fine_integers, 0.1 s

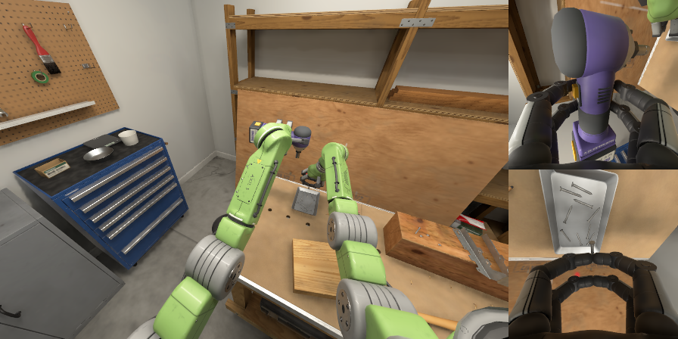R 747 -313 115, 37 10 -92, 26 94 21, 0, tips 18 -7 131, 18 7 131, -18 5 130, -18 -6 130. L 722 -152 391, 86 -31 -39, -37 14 -92, 46, tips 18 36 146, 18 -26 146, -18 -26 145, -18 30 146. Base. Camera 124 -7 708, 78 -4 -62, -5 -100 0
74687,-31279,11515,4254,27433,2264,0,1843,-716,13056,1842,685,13077,-1842,528,13024,-1842,-614,13015,72238,-15186,39113,-12549,18013,-11841,4558,1828,3555,14579,1842,-2603,14593,-1842,-2646,14547,-1842,3001,14600,0,0,0

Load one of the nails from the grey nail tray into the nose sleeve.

74104,-30944,12393,6101,26885,3741,42,1842,135,12457,1842,-714,12128,-1842,-820,12176,-1842,736,12167,72066,-15113,39457,-12546,18001,-11848,3077,1835,766,13763,1742,903,13159,-1942,958,12946,-1942,-1395,12314,0,5,2
